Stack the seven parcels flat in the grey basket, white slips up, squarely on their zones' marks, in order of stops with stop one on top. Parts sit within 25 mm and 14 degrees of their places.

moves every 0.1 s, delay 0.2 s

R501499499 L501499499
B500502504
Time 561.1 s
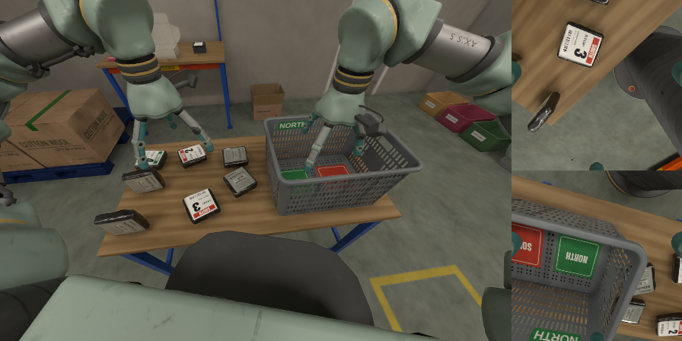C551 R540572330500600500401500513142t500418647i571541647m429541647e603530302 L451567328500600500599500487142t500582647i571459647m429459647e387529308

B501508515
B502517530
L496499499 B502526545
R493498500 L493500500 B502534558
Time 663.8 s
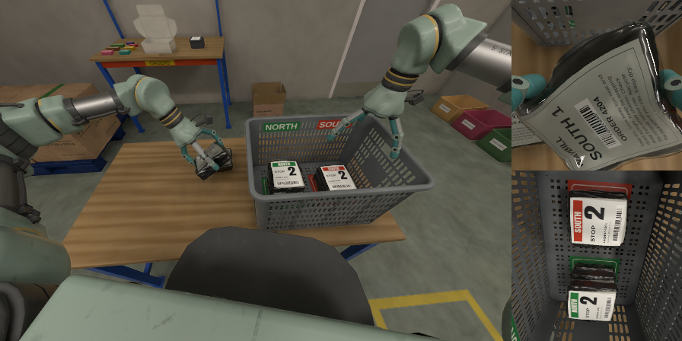C551 R573575352491600502460498408142t500404638i583548638m417548638e616530292 L460598350554584494541468415106t500566647i551470647m449470647e378548304

R471458507502506522500 L499449500498502477500
R470462507502505523500 L500449499498502477500i492506500
R470463507501504523500 L503451500498501477500m509506500
R470463507501504524500 L507453501498501477500e499503498
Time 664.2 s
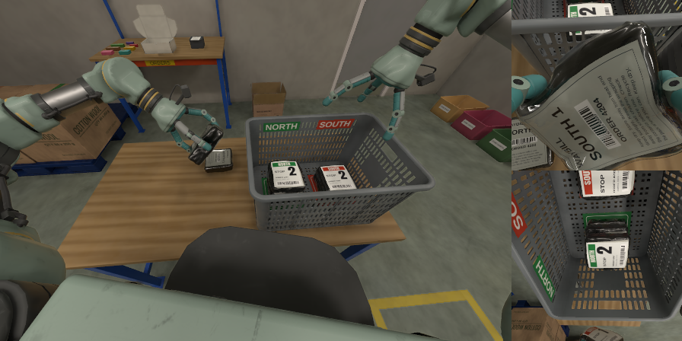C551 R561557355462593505453486413142t500404638i583548638m417548638e614528293 L460578351577563490526455415105t500565647i550470647m449470647e374549299

R470463507501504524500 L513459503498501477500
R470463507501504524500 L520463504498501477500t500494500i492506500
R470464507500504523500 L529469506499501477500m510505500
R470464507500504523500 L535473508499501477500
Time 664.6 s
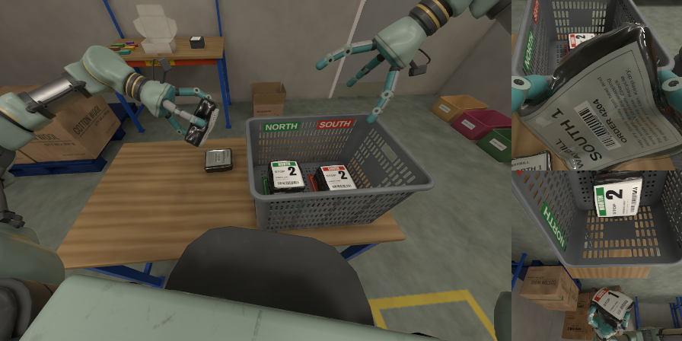C551 R550546358441580508454475415142t500404638i583548638m417548638e612531296 L464564352590543488514448416104t500565647i550471646m449471647e374551299

R469464507500504523500 L541477509499501477500m510506500
R470465507500503523500 L544479510498500476500
R476471505500502520500 L547480510498500476500i492506500
R482479503500501515500 L547481510499500476500e531528524
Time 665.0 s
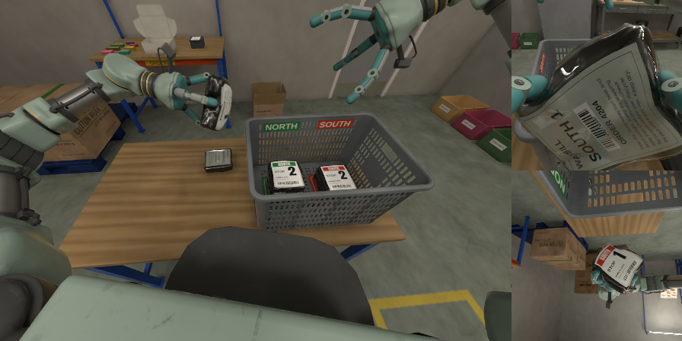C551 R537531361420558511460461417142t500404638i583548638m417548638e608535300 L479554356598512487496445416103t500564647i549471646m449471647e380558306

R491487501500501508500 L547481510499500477500
L547481510499499477500
L547480510499499477500t500494501
L548480510499499477500e554543521
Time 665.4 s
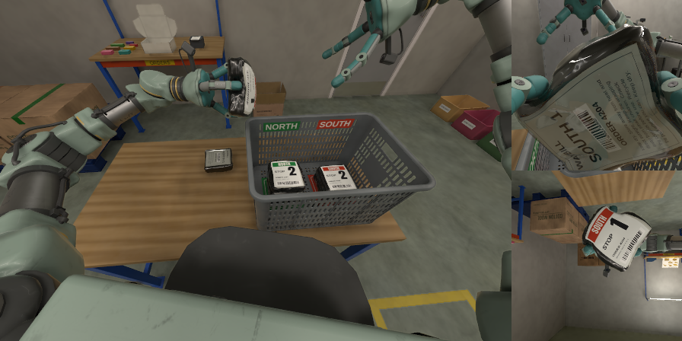C551 R534527362414550511464456418142t500404638i583548638m417548638e606537301 L496547360598484487481448417103t500564646i549471646m449471647e391568314

R500499498 L547481510499499477500e563549518
L546482510498499478500e569550513
L537485508499499481500t500495500e563542508
L528487505499499486500e551530504
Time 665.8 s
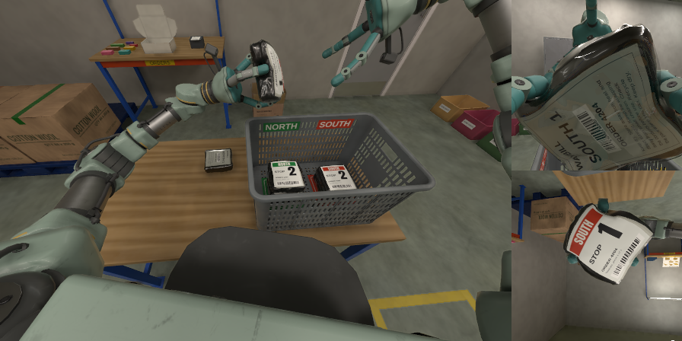C551 R534527362414550511464456418142t500404638i583548638m417548638e606537301 L512541365590458488468454418103t500563647i549471646m449471647e411584320

L515492502i492505500e531517501
Lm511506500e516507500
L500497498500500499500
Li492506500
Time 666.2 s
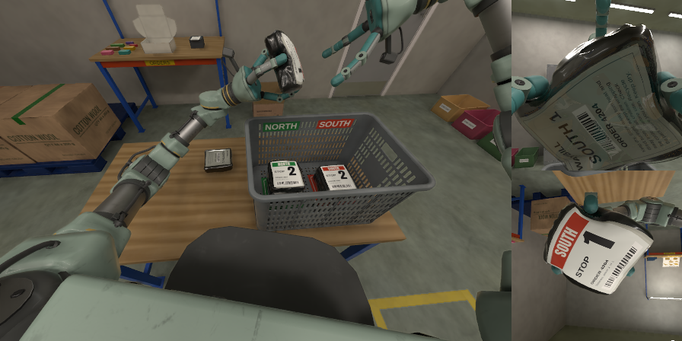C551 R534527362414550511464456418142t500404638i583548638m417548638e606538301 L517538366586450489464456417103t500563646i549471646m450471647e424592321

hold
hold
L500498499
R496500498
R490503499
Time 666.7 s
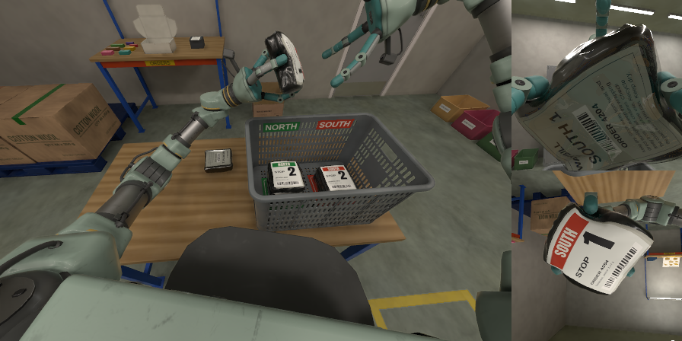C551 R534527362414550511464456418142t500404638i583548638m417548638e606538301 L517538366586450489464457418102t500563646i548471646m450471647e424592321

R480509500
R469516502e485515513
R463519502
R464518502
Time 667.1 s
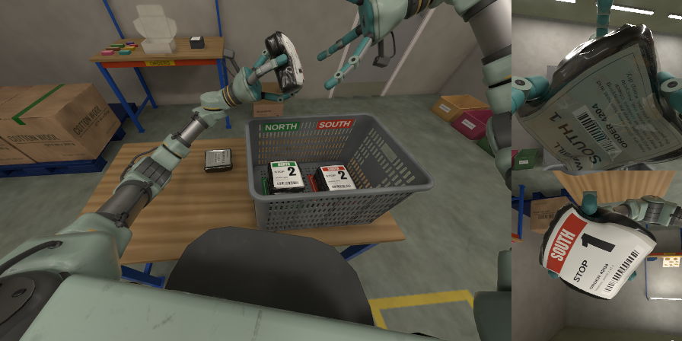C551 R528530362414550511464456418142t500404638i583548638m417548638e604540303 L517538366586450489464457418102t500563646i548471646m450471647e424592321

R473513502t500509506i492496506m505496505
R482509501t500514508i489494508m509494507
R490505500t500513507i488493507m510494507
Rt500509503i488493504m511494505
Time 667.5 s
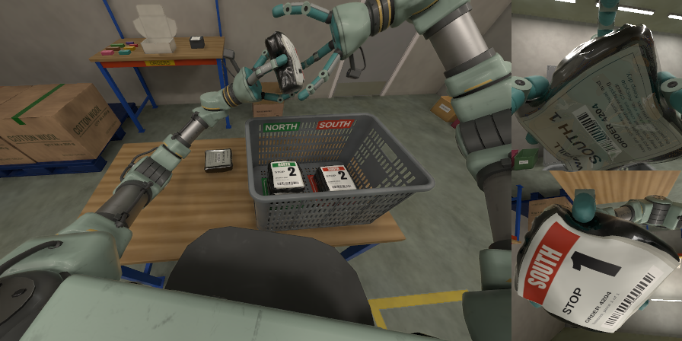C551 R518536363414550511464456418142t500412643i578545643m421546641e600545306 L517539366586450489464457418102t500563646i548471646m450471647e425592321

Rt500506501i490494502m510494503
R499499498i489494501m508495502
Rt500504500i489494500m512493500
Rt500506500i489494500m511494500
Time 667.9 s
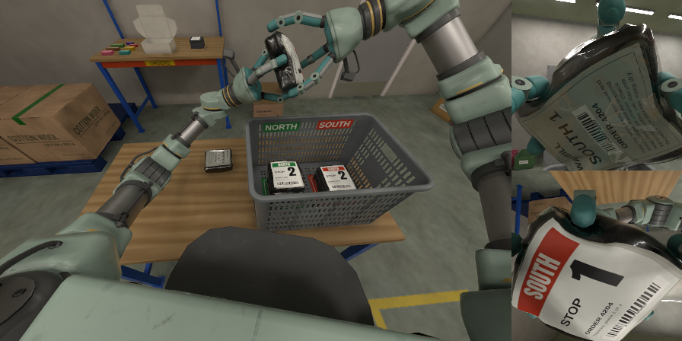C551 R517537363414550511464456418136t500421646i563537646m434538646e599545307 L517539366586450489464457418102t500563646i549471646m450471647e424592321

Rt500512501i489493500m511494500
Rt500512501i499499501m512493501
Rt500503502m512493501
Rt500496501m506497501 Lt500494501
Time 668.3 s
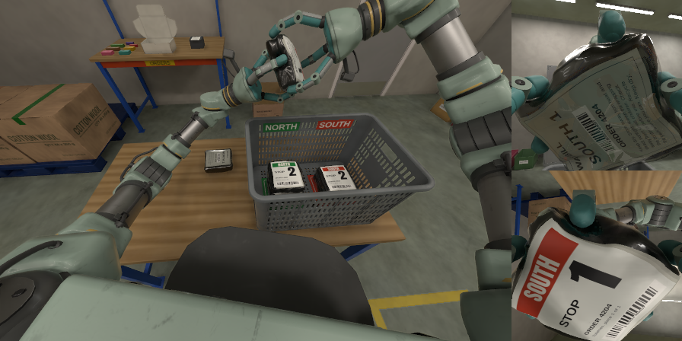C551 R517537363414550511464456418121t500429646i560535646m444532646e599545307 L517539366586450489464457418102t500563646i549472646m450471647e425592321

Rt500503501i491494501m504497501
Rt500508501i488493501m505497501
Rm506496501
Rt500507501i490494501m507496500
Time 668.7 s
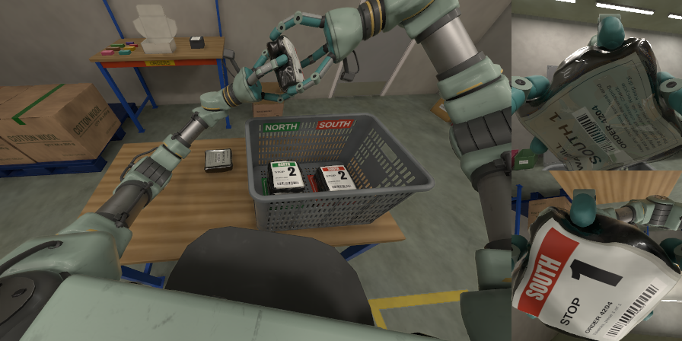C551 R517537363414550511464456418118t500428647i557533646m446531647e599545307 L517539366586450489464457418102t500562647i549472646m450471647e425592321

hold
Rt500506501m507496500
Rt500507501i491495501
Rm507496501
Rt500507501i491494501
Rm508495501
hold
Rm507495500
R500498498
Rt500507501i491495500
Rm507496500
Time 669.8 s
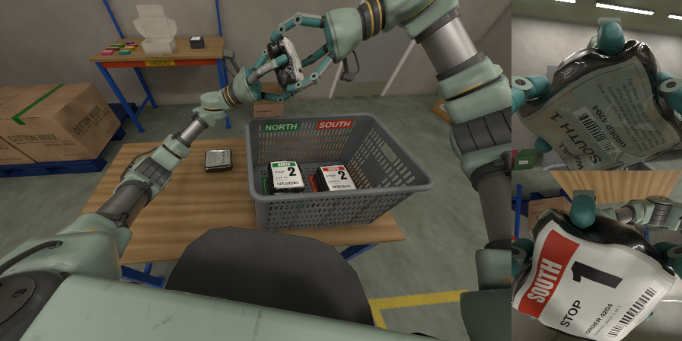C551 R517537363414550511464456418109t500432646i553531646m449530647e599545307 L517539366586450489464457418101t500563647i548472646m450472647e425592321

Ri491495500
Rt500507500m508495500
Ri492495500
Rt500507501 L499499498t500495500
Rt500507501i491495500m508495500 Lt500502501i500500501m502501501
L498500499t500518498i517490499m484491499
Rt500508501 L498499499t500524495i529483494m472483494
Ri492495501m508495500 Lt500523493i527485492m473484492
Rm508495500 Lt500513496i517491494m484490494
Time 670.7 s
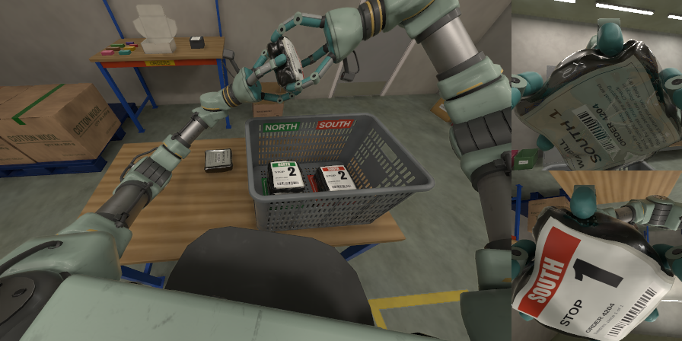C551 R517537363414550511464456418107t500433646i552530646m450529647e599545307 L516539366586450489464457418142t500583644i570459644m429459644e424592321

Lt500506498
Ri491495500m508495500 Li502499499
Lt500502499
Lt500500499
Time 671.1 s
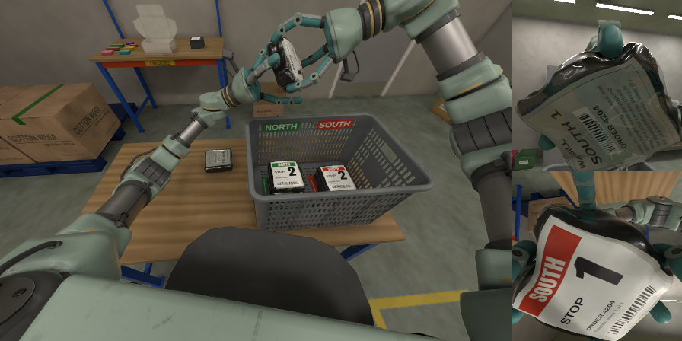C551 R517537363414550511464456418107t500433647i552530647m450529647e599545307 L516539366586450489464457418142t500593641i581453640m419453640e424592321

R501498498i491495500 L499499498
R508495497m508495500 L494502499
R517493495501499498500t500508501 L485507500
R530498493502498492500 L471515504499501504500
R538509490502497485500 L458522507497502508500
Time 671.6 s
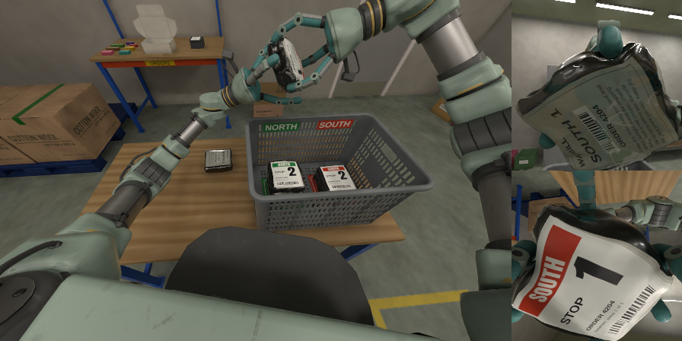C551 R519536363414551511464457418106t500433647i551529646m451529647e600545306 L515540366586450489464457418142t500593640i581454640m419453640e423593320

R543518489502496479500 L454524510495503514500
R541523488502495477500 L458522510493504517500t500503498i502498498m498499498
R540524489502495476500 L465518511492504520500
R540526489502495476500 L469516511491504521500m498499498
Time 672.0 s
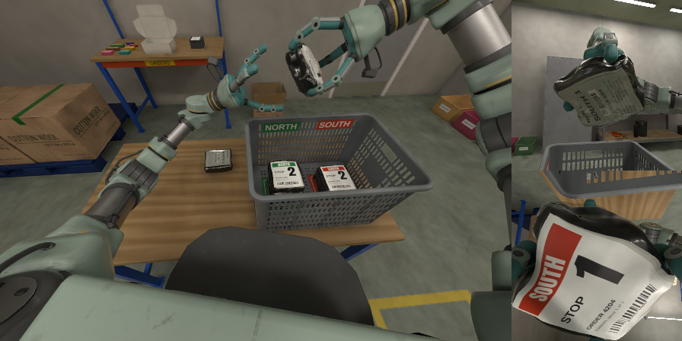C551 R533542360427567509459467415105t500434647i551529646m451529647e606538301 L500549370591461489468448421142t500593639i581453639m419453640e411589318

R540526490502494476500 L471515511491503522500
R539526489501494477500 L472514510491503522500e483463504
R539526490501493477500 L472514510491502521500e486464504
R538526489500493477500 L472514510491501521500e491467505
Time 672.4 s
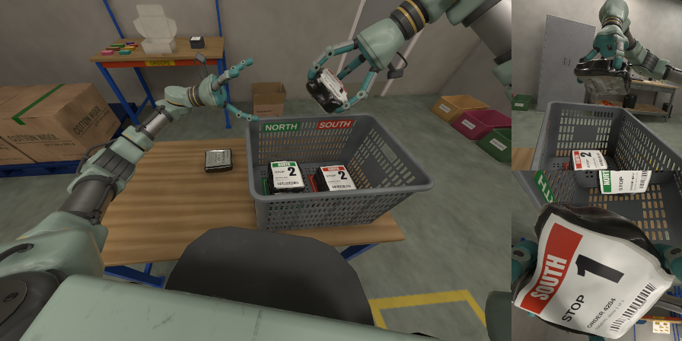C551 R548553357448585507458481411105t500434647i551529646m451529647e610532297 L490555374598484488480432429142t500596638i583452638m417452638e402578318

R538527489500493476500i491495500 L472515510491500521500e494470504
R538527489499493477500 L472514510491499522500
R538531490499492478500m508495500 L472515510491499522500
R536536491499490479500 L473514510491498522500
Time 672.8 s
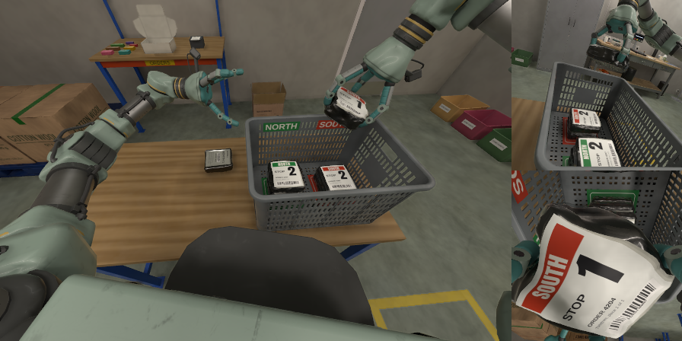C551 R560561354470595504461492408105t500435647i551529646m451529647e613527293 L481561377599505487496423437142t500596638i583452638m417452638e398566319

R530546492499486482500t500507500 L473514510491497521500
R524555493500482485500 L474514510491496521500
R515562495500479491500 L474515509491496521500
R508566497500478495500i491495500 L475516509491496522500
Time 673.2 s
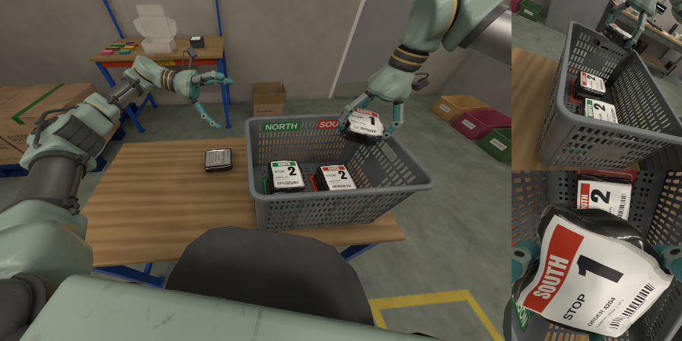C551 R573576352493600501473499404104t500435647i551529646m451529647e615529292 L471567381595529488518417447142t500596638i583452638m417452638e398557320

R502566498500478498500m509494500 L477517508492495522500
R500564499501480499500 L480519507493494521500
R499553499501486500500 L484522505493493521500
R500539499501492500500t500506501 L487525503493492521500
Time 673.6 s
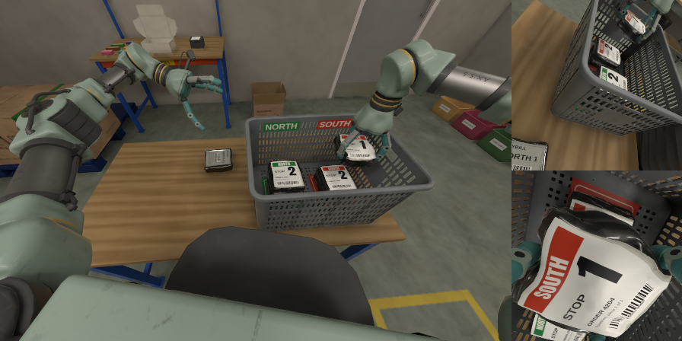C551 R576602351500600500503500400103t500436646i550530646m451528647e617541293 L461575386584553489545421459142t500596638i583452638m417452638e401550322

R500520499 L491527502494492521500
R500507498 L494529501495492521500
L496531500495491521500
Rt500507500 L497532499495490521500
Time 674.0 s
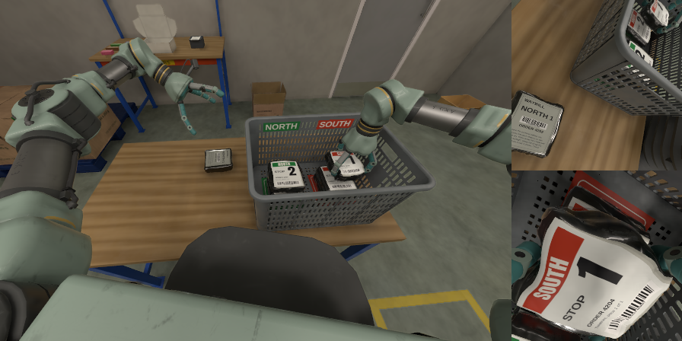C551 R576613351500600500510500400103t500436647i550530646m452528647e617547293 L457584387571570491565430469142t500596638i583452638m417452638e402547323

L498533499496490521500
Ri491494500 L499533499497490521500
L499533500497489520500
R500498499 L498532500498489520500
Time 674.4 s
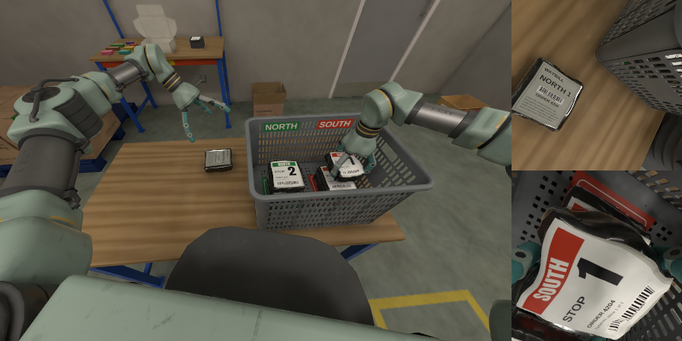C551 R576613351500600500510500400102t500437646i550529646m452528647e617547293 L455598388549587494585450483142t500596638i583452638m417452638e404547324

L498532500498488520500
L498533499499489520500
L498534499500488520500
L498536499501488520500
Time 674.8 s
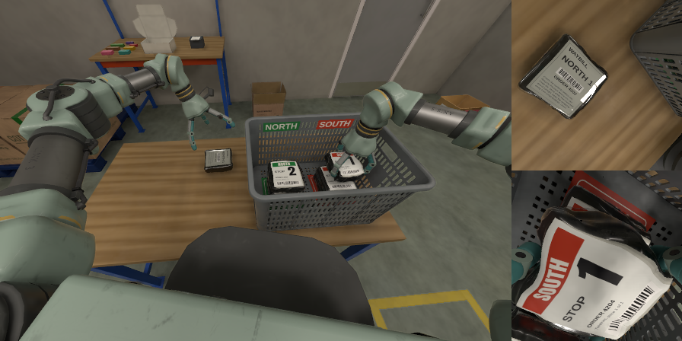C551 R576613351500600500510500400102t500437646i550529646m452528647e617547293 L454608388530595496595469495142t500596638i583452638m417452638e409547326

L499541500501488519500
L499546500502490517500
L499544499501493511500
L499534499
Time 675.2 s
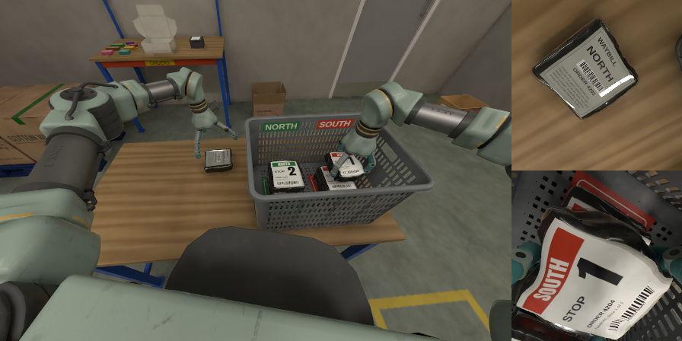C551 R576613351500600500510500400102t500437646i550529646m452528647e617547293 L452625389505600499599495511142t500596638i583452638m417452638e416551329

L499519498
L499508498501500500500
hold
hold
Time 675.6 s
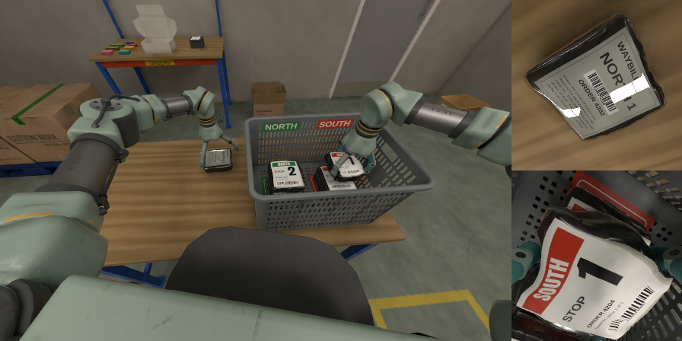C551 R576613351500600500510500400102t500437646i550529646m452528647e617547293 L452634389500600500599500514142t500596638i583452638m417452638e418556329

hold
R500503499t500507501i490494500m510494500 L499506499
R500510499500501500500 L499514500500501500500
R500518498m510494499 L500525499
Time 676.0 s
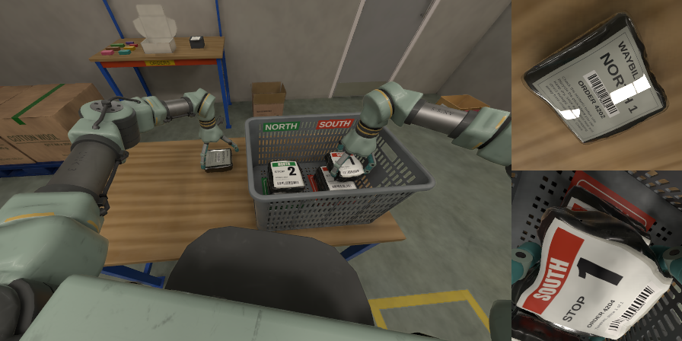C551 R576614351500600500510500400101t500437646i549529647m452528647e617547293 L452636389500600500599500514142t500596638i583452638m417452638e418557329

R500522498499501500500 L500529500t500497503i497502503m504502503
R499519498t500507500m510494499 L500526498t500489508i490506508m511506508
R499514499i490494499 L500519499t500488508i490506508m511506508
R499508499 L500509498t500488506i488507506m510506506
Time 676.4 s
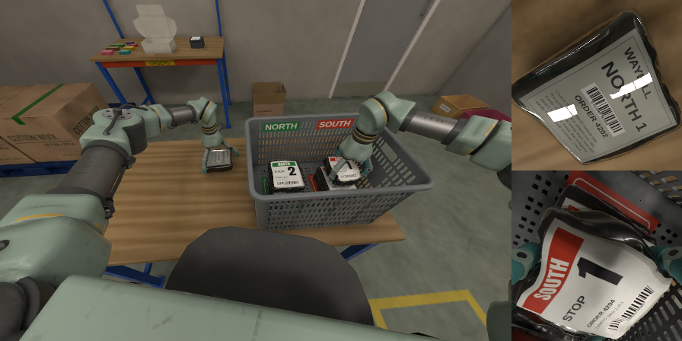C551 R576621350500600499509499400100t500437647i549529647m453528647e617552293 L452645389500600500599500513142t500592641i580453641m421454641e421563329

R500505499i490494500 Lt500491502i487508503m511507503
Rt500498501i500500501m499500501 Lt500493500i489507501m511507501
R500499499t500481499i519511499m481511499 Li489507501m510506501
Rt500472494i529517494m470518494 L500499499t500496500i488507500m512507500
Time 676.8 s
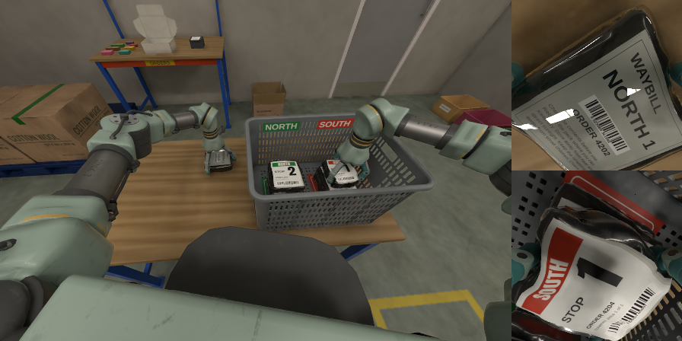C551 R576623351500600499508499400108t500434647i552530647m449529647e617553294 L452647389500600500599500513138t500578646i566462646m433462646e421565330

Rt500476493i527516492m472517492 Lt500491501i496503501m513507501
Ri516509494m484509494 Lt500488501i501500501m501500501
Rt500496498i505503497 Lt500495501i495503501m504502501
Lt500498502i487507502m510506502
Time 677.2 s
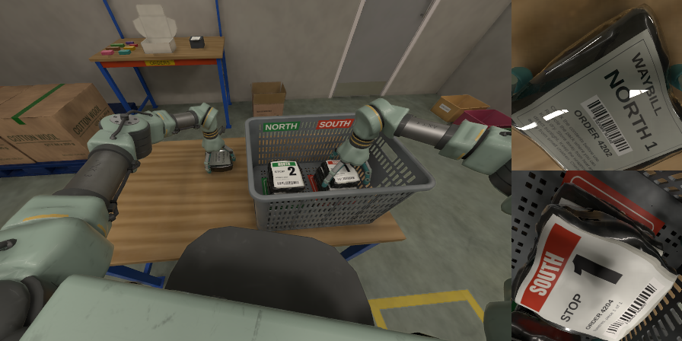C551 R576623351500600499508499400142t500407640i581547640m420546640e617553294 L452647389500600500599500513131t500572646i565463646m437463646e421565329

Rt500499500 Lt500498502i485508502m513508502
Rt500501500 Lt500495502i487507502m512507502
Rt500501500 Lt500494501
Li490506501m510506501
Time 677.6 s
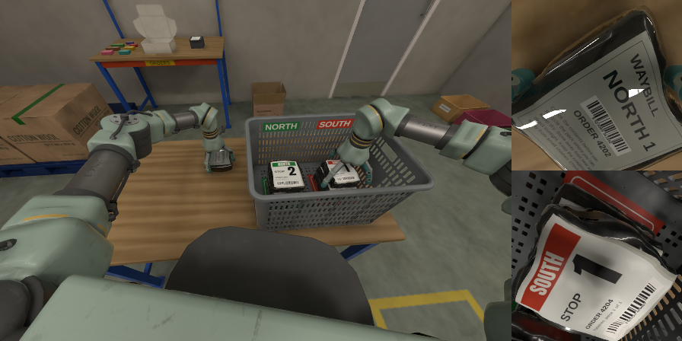C551 R576623351500600499508499400142t500407640i580547640m420546640e617553294 L452647389500600500599500513122t500573647i558466647m442466646e421565329

Lt500494501
Lt500494501i490506501m510506501
Lt500494501i490506501m510506501
Lt500494501i490506501m510506501
Lt500494501i490506501m510506501
Lt500494501i490506501m511506501
R499497499 L500497498t500494501i490506501
R499490499 L500489498t500494501i490506501
R499479499500499500500 L500479498
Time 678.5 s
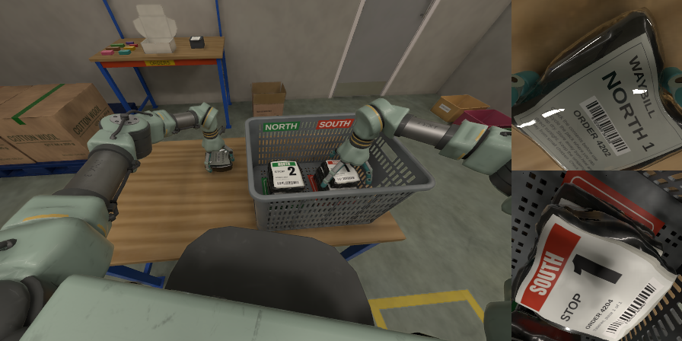C551 R576623351500600499508499400142t500407640i580547640m420546640e617553294 L452647389500600500599500513116t500570647i555468647m444468646e421565329

R500461498500497500500 L500462497498497497500t500493500i490506500
R500446498500494500500 L499450493495494493500
R500435498501489500500 L499446490492490488500i490506500m510506500
R499432498500484500500t500497498i503501498m497502497 L500452488489488486500t500493500m511506500
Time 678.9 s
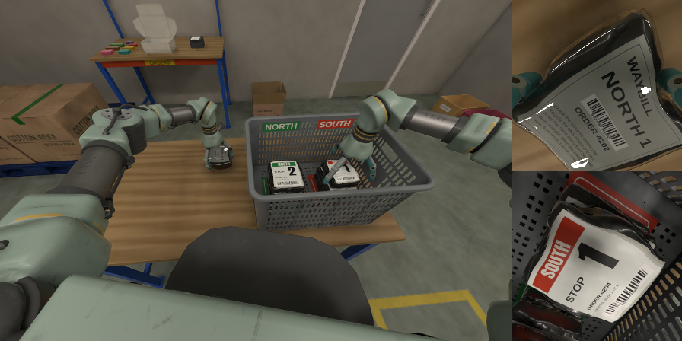C551 R576610350500600500513500401142t500407640i580547640m420546640e617547293 L452635388505600497598496517113t500569647i553469646m445468647e418558329

R498433498500480501500 L500459487488487485500t500493501
R495435498501478501500m498501498 L501463487487487486500t500493501i490506500m511506500
R490441496502478503500 L500464487487487486500t500493501
R483448494504478504500 L501465487486487487500
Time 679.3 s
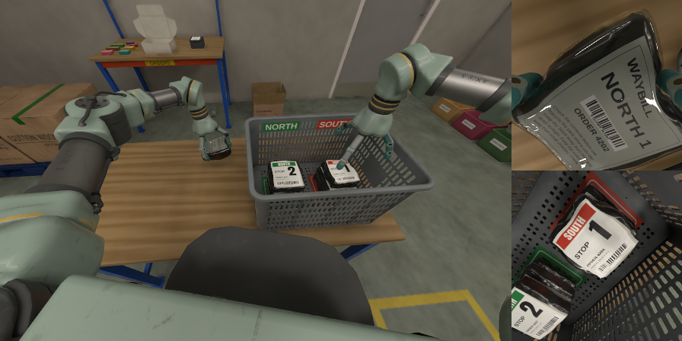C551 R576589350499600500533500406142t500404638i583547638m417548638e616532291 L453622384521597487593484532111t500568647i553469646m447469646e413553328

R476457492505479506500 L500465487485488487500t500492501i490506500m510507500
R469464491507479507500 L501465487484488487500
R464470490508480508500 L501465487484489487500i489506500m511507500
R461475489509481509500 L501465486484489488500
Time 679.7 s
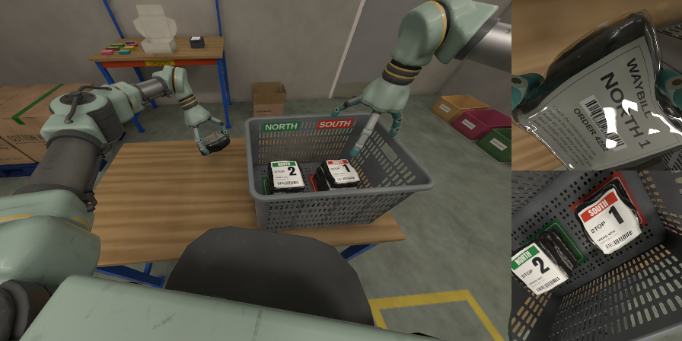C551 R567572348491599506559510420142t500404638i583548638m417548638e615524290 L454608380542587473582476551109t500567647i552470646m448470646e411550327

R459477488510482510500 L501466486483489489500
R458478488510482510500 L501466486482489489500
R458478488511482509500 L502466486482490489500t500492500
R458479488512482508500 L502466485482491489500
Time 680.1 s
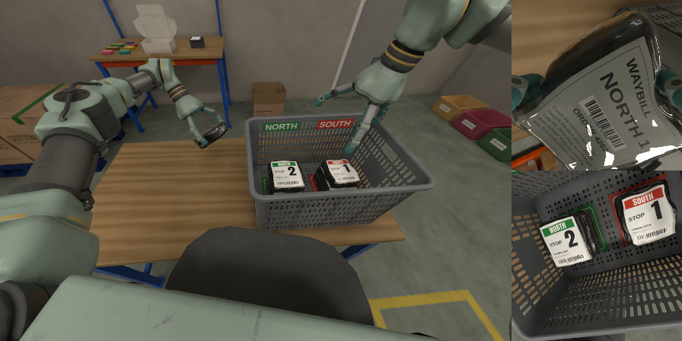C551 R552564345478596514573526437142t500404638i583548638m417548638e615524289 L454597375557573463571478567108t500566647i552470646m448470646e411549327

R458478488513482508500 L502466485481492490500i489507500
R457478488513483508500 L501466485481492490500t500493501m511507500
R457478488514483508500 L502466485480493490500
R458479488514484507500 L502466484480493490500
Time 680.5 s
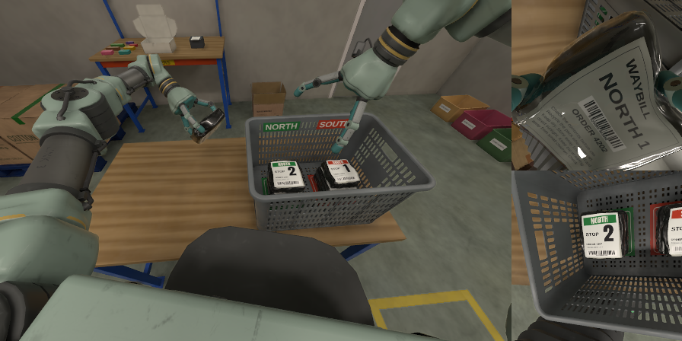C551 R536556341465591522581541459142t500404638i583548638m417548638e614524291 L455585371570556455561486578107t500565646i552470646m449470646e411548327

R458479488515483507500 L502467484479494491500
R458478488515484506500 L502467484480494491500
R458478488516484506500 L503467483479495491500i488506500
R458478488517485505500 L504468482479496491500
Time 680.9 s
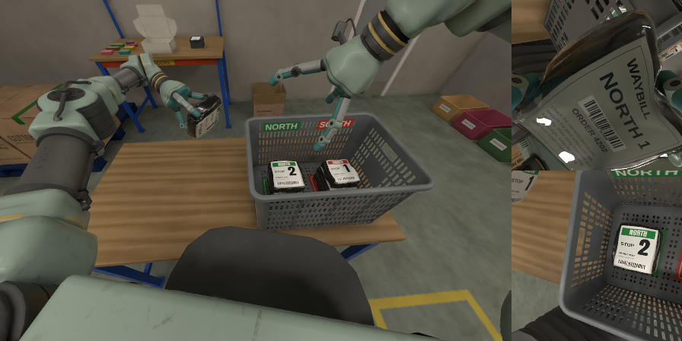C551 R521549337453583530583553484142t500404638i583548638m417548638e610524294 L456573367579535450554499584106t500565646i552471646m449470646e408548326

R458479488517485505500 L504470480479497491500
R458479488517486505500 L504471478479498491500t500492501
R459479489518487505500 L504471476479498491500
R459479488519487505500 L505473475478499491500
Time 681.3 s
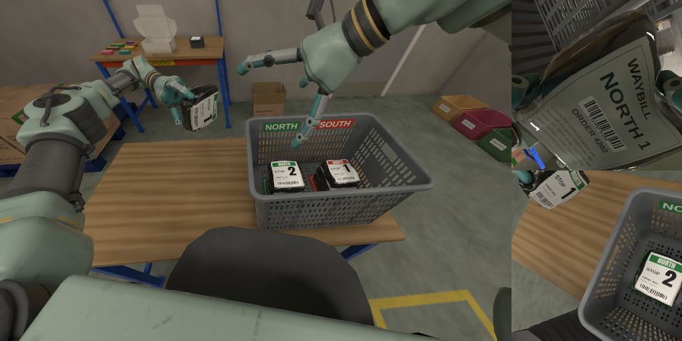C551 R506541334442573537581558511142t500404638i583547638m417548638e605523298 L457562361584513447552515584106t500565646i552471646m449470646e401551322

R458479488519487504500 L505474473478500491500
R458479488519488504500 L506475472478501491500e478505485
R459479488520489503500 L505475472479501492500e478503484
R461479489520490503500 L506475472479502492500
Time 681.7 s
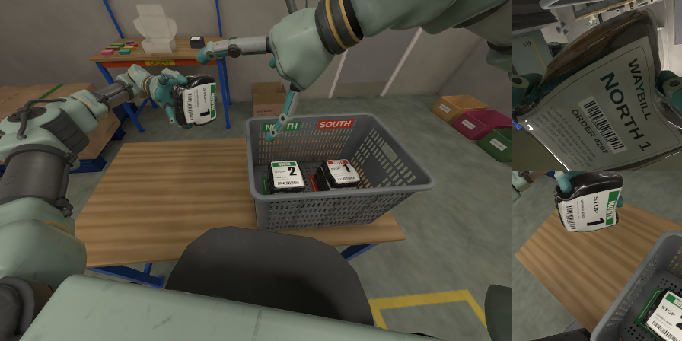C551 R492535331434562542575557533142t500404638i583547638m417548638e597521302 L459554353584492446554529579106t500565646i552471646m449470646e392554316

R469483490516492502500 L506474472479503491500
R477488493511494502500 L506475472479504491500
R489493495 L506476473479504491500
R496496498503498501500 L506477474480504492500
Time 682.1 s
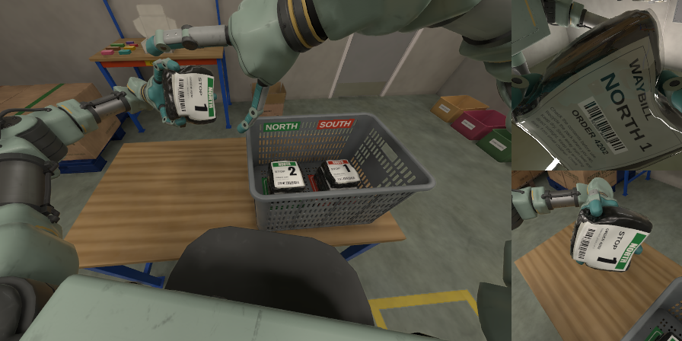C551 R479528328427551546569550553142t500404638i583547638m417548638e590518305 L461544343579467449561544566106t500565646i551471646m449471646e385555310

L505480478484504493500
L504485484489503495500
L502491491494502497500
hold
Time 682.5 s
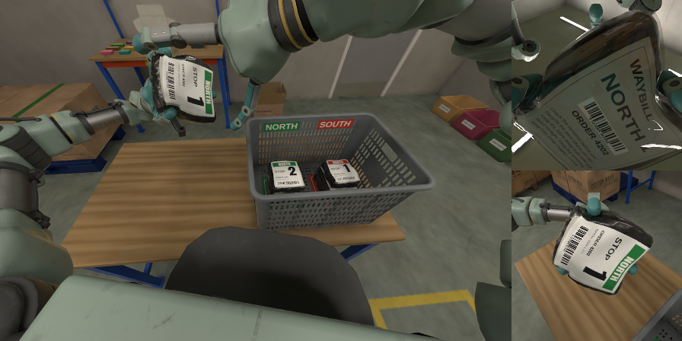C551 R478528328427550546568550554142t500404638i583547638m417548638e589518306 L462538337574452453567550555106t500565646i551471646m449471646e380556305

hold
Lm511506500
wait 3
R502499498 L502498498
R503499498 L503498498
hold
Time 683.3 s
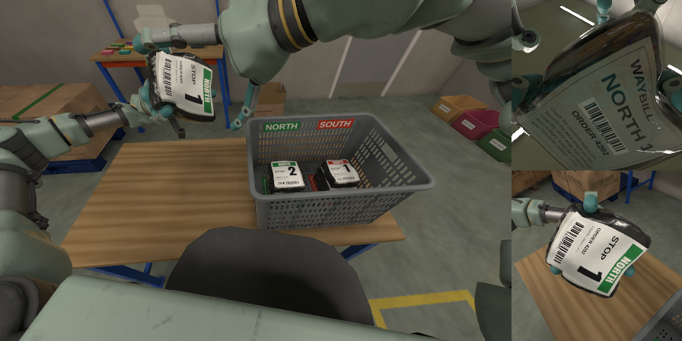C551 R478528328427550546568550554142t500404638i583547638m417548638e589518306 L462537336573450454568550554106t500565646i551471646m449471646e380556305

hold
hold
hold
R496502502
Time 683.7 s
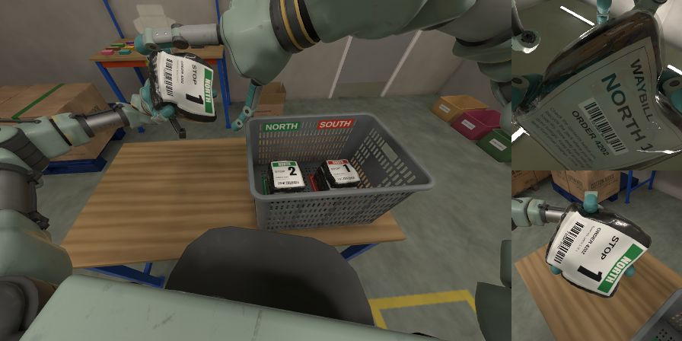C551 R479528327427550546568550554142t500404638i583547638m417548638e589518306 L462537336573450454568550554106t500565646i551471646m449471646e380556305

R490507507500501500500
R479515514
R471520519 L501498498
R470521519
R475517515t500504503i497499502m503498502
